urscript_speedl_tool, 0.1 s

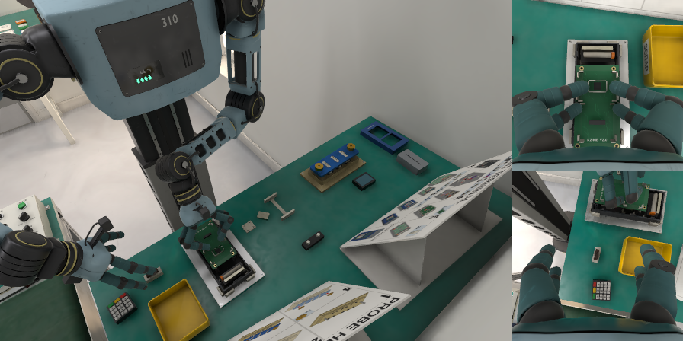R -316 610 316, 37 84 40, 73 0 -69, 112, tips 19 -66 131, 19 66 131, -19 66 131, -19 -66 131. L -142 678 382, 34 82 -46, -81 0 -59, 22, tips 19 21 110, 19 -17 109, -19 -29 113, -19 29 113. Base. Camera 741, -4 73 68, 100 6 0

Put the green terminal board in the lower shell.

speedl(in_tool([0.000, 0.000, 0.000, 0.00, 0.00, 0.00]), a=5) # right
rq_move(0) # right
set_thumb([0.000, 0.000, 0.000]) # right
set_index([0.000, 0.000, 0.000]) # right
set_middle([0.000, 0.000, 0.000]) # right
set_ring([0.000, 0.000, 0.000]) # right
speedl(in_tool([-0.013, 0.000, 0.001, -0.06, -0.02, -0.04]), a=5) # left
rq_move(204) # left
set_thumb([0.000, 0.000, 0.000]) # left
set_index([0.000, 0.000, 0.000]) # left
set_middle([0.000, 0.000, 0.000]) # left
set_ring([0.000, 0.000, 0.000]) # left
set_base([0.000, 0.000, 0.00])
